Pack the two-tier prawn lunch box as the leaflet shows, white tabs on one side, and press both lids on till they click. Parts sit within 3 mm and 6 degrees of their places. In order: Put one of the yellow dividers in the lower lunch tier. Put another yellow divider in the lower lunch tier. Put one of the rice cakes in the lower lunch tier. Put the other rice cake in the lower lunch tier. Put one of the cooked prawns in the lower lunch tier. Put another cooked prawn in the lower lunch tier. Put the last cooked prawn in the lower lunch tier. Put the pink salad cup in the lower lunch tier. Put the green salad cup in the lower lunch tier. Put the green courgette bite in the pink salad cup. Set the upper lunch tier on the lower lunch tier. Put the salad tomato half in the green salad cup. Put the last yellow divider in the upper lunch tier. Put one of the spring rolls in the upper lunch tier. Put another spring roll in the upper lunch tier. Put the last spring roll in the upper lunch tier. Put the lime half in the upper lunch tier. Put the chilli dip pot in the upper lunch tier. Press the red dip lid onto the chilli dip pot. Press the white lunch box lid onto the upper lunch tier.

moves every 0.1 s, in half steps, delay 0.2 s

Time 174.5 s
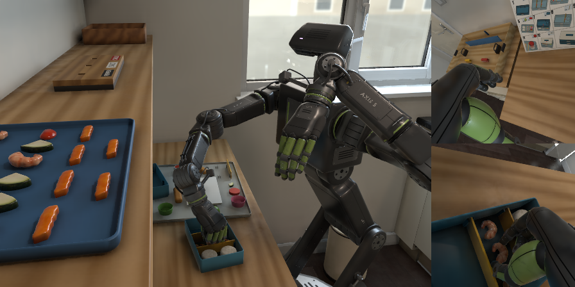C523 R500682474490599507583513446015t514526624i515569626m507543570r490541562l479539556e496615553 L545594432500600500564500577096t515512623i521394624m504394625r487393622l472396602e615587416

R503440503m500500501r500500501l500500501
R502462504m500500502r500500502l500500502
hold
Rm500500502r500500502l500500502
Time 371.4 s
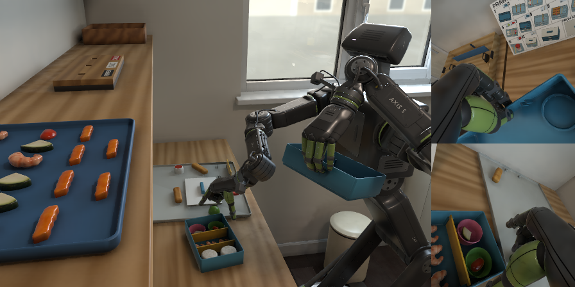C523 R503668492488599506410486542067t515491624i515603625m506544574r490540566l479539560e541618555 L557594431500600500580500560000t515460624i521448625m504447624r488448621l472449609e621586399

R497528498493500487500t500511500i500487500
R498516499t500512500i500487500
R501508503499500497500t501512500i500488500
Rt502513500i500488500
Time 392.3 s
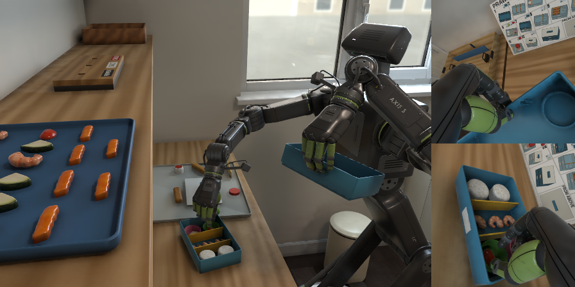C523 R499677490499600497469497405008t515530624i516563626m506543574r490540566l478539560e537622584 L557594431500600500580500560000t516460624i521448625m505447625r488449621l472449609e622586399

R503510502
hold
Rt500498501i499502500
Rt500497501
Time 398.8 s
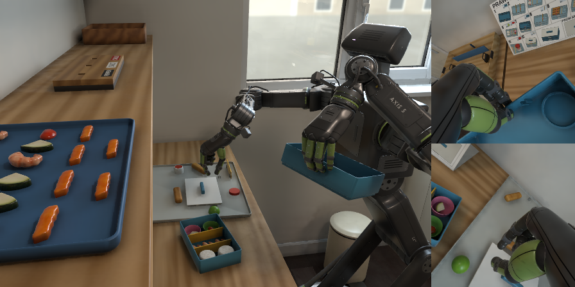C523 R500647524499600500402499478005t515533624i516561625m506544574r490540566l479539559e538607606 L557594432500600500580500560000t516460624i521448625m505447625r488449621l472449609e622586399

R532436582499514497500
R531438584499514497500
R531438584501516498500
R531436584501516498500
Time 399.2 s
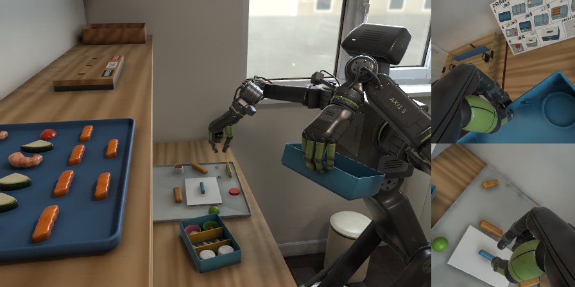C523 R507632544500600499400499491005t515533624i516561625m506544574r490540566l479539559e545599623 L557594432500600500580500560000t516460624i521448625m505447625r488449621l472449609e622587399

R530436581501514498500
R532438582501514498500e542474551
R532438582500514500500e545472546
R530436581500514500500e546476544
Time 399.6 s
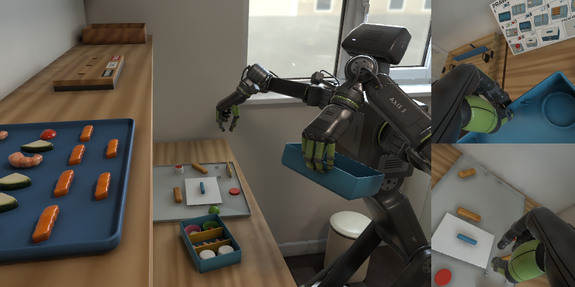C523 R513620560500600500400500501005t515533624i516561625m506544574r490540566l479539559e551595632 L557594432500600500580500560000t516460624i521448625m505447625r488449621l472449609e622587399

R532436582501514498500e547480543
R532438582501516498500e551476540
R529440578500516500500e548482536
R525446569500512500500e542486528
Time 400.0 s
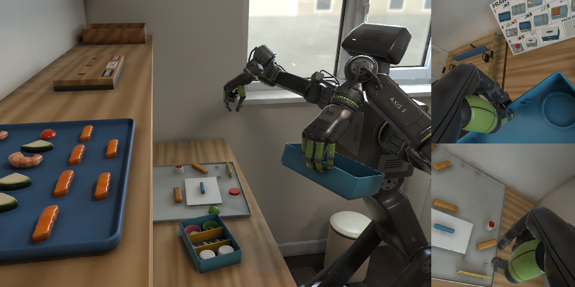C523 R520605580500600500401500514005t515533624i516561625m506544574r490540566l479539559e565589645 L557594432500600500580500560000t516460624i521448625m505447625r488449621l472449609e622587399

R521458556501510498500e536486522
R514476533
hold
R502498501500500500500
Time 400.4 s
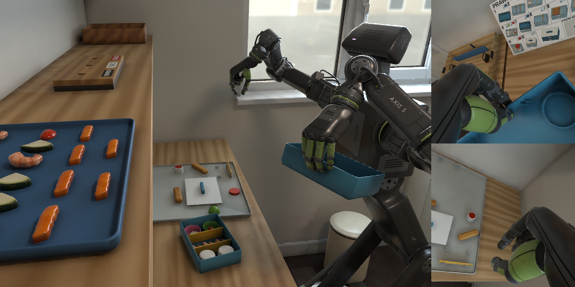C523 R525595593500600500403500523005t515533624i516561625m506544574r490540566l479539559e572586650 L557594432500600500580500560000t516460624i521448625m505447625r488449621l472449609e622587399

hold
R503498499 L501500503
L483516514502504497500e492494502
L461536524506506494500e482494504
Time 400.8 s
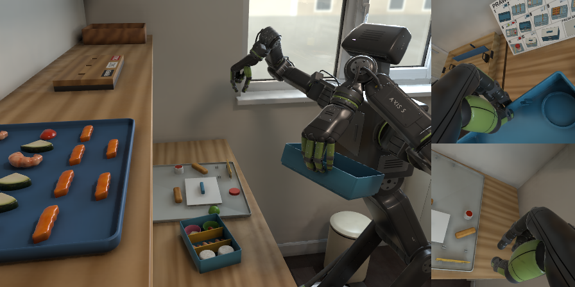C523 R525595594500600500403500523005t515533624i516561625m506544574r490540566l479539559e572586650 L557595432500600500580500560000t516460624i521448625m505447625r488449621l472449609e621587399

L445550533507508492500
L436560537508510491500
L430566539508510491500
L432566540508510491500
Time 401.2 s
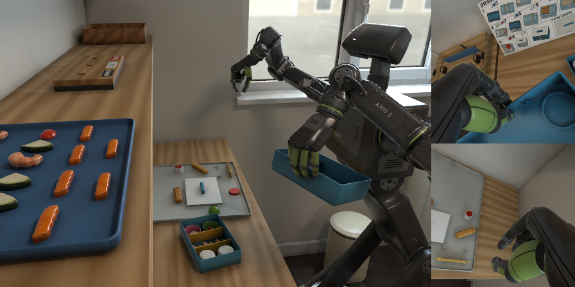C523 R525595593500600500403500523005t515533624i516561625m506544574r490540566l479539559e572586650 L549602436504600503582495556000t516460624i521448625m505447625r488449621l472449609e617586400

L434564541509512491500
L432564540508512491500
L432566540509510489500
L431566541509510489500e438518532
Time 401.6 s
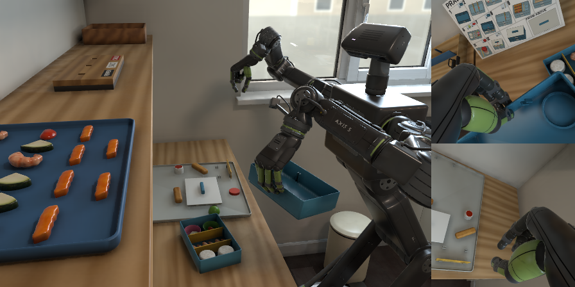C523 R525595594500600500403500523005t515533624i516561625m506544574r490540566l479539559e572586650 L532619446513599509586484548000t516460624i521448625m505447625r488449621l472449609e600591405

R502498501 L429566540508510491500e438524536
L432564540506510490500e434534543
L432566540506510490500e436536549
L432566540506510490500e436532553
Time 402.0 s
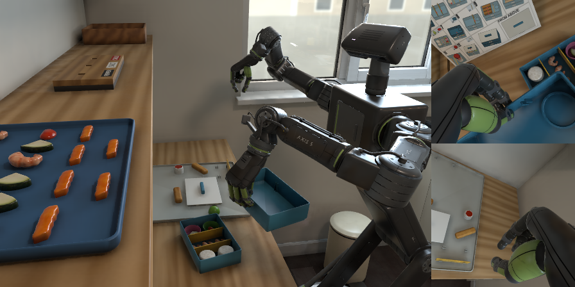C523 R525595594500600500403500523005t515533624i516561625m506544574r490540566l479539559e572586650 L516634455523597512588474540000t516460624i521448625m505447625r488449621l472449609e586596413

L437572538506510490500e442532559
L446574531507508492500e451532555
L469570519504506497500
L490562506
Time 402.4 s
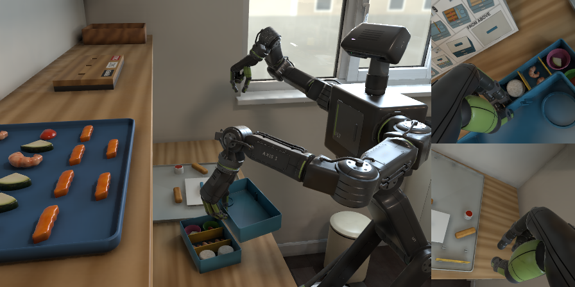C523 R525595594500600500403500523005t515533624i516561625m506544574r490540566l479539559e572586650 L502650464532594514588465532000t516460624i521448625m505447625r488449621l472449609e574603426

L501536498
hold
hold
L503496499
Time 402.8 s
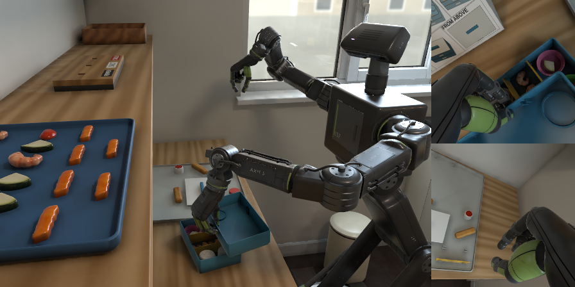C523 R525595594500600500403500523005t515533624i516561625m506544574r490540566l479539559e573586650 L499661466533593514588464530000t516460624i521448625m505447625r488448621l472449609e573608427

hold
hold
hold
L505496496
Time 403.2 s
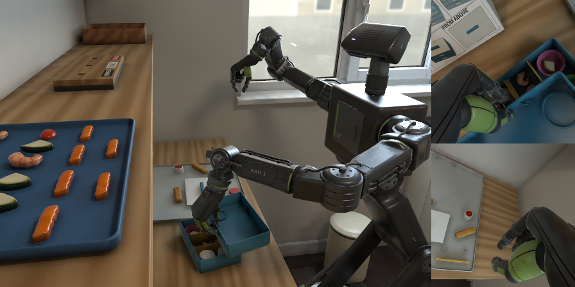C523 R525595594500600500403500523005t515533624i516561625m506544574r490540566l479539559e573586650 L499661466532594514589465530000t516460624i521448625m505447625r488448621l472449609e573608427

hold
hold
L503498499501500498500
hold
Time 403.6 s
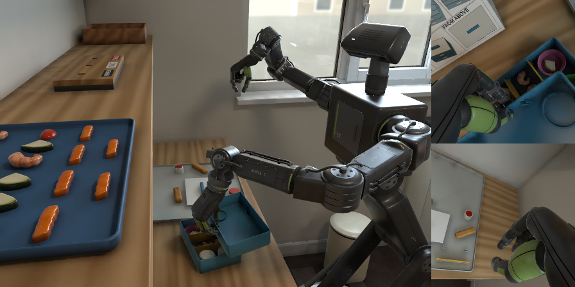C523 R525595594500600500403500523005t515533624i516561625m506544574r490540566l479539559e573586650 L499661465532593514589465530000t516460624i521448625m505447625r488448621l472449609e573608427

L490498501
L469500506501500498500
L453500510504500497500
L446502511504502497500
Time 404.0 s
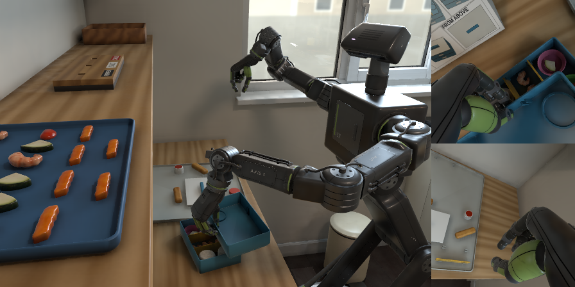C523 R525595594500600500403500523005t515533624i516561625m506544574r490540566l479539559e572586650 L497662466533593515588464530000t516460624i521448625m505447625r488448621l472449609e571608430

L444502510504502497500
L445502508
L459506507503500499500
L480514503
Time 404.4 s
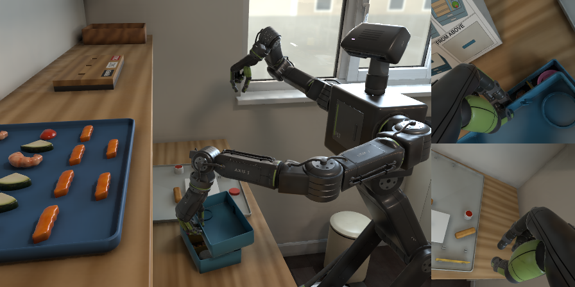C523 R525595594500600500403500523005t515533624i516561625m506544574r490540566l479539559e572586650 L485662468535592517588461528000t516460624i521448625m505447625r488448621l472449609e562608445

L496514500
hold
L504500497
hold
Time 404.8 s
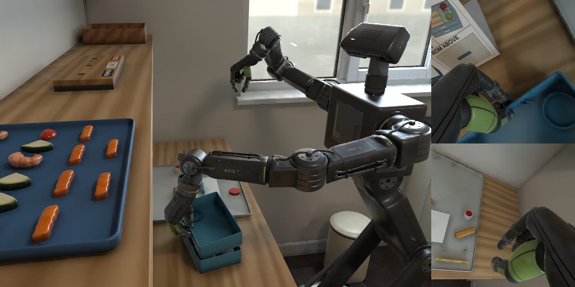C523 R525595594500600500403500523005t515533624i516561625m506544574r490540566l479539559e572586650 L480665469536592517588461528000t516460624i521448625m505447625r488448621l472449609e560609451

hold
L504492500493500505500
L504488500482498511500
L504486500481498514500
